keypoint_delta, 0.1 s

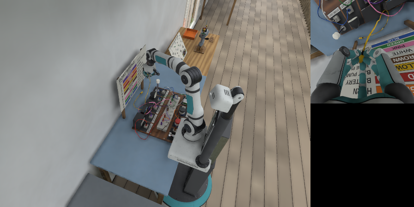R -17 1059 1229, -11 97 21, -97 -15 17, 16, tips 0 -18 146, 16 -4 146, 6 7 144, -10 17 146, -15 -5 145. Base. Camera 2196, 3 76 65, 100 -4 0

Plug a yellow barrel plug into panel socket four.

R492456450459492518488493503t500510495i481504489m494490492r509484489l510511492 B500500500
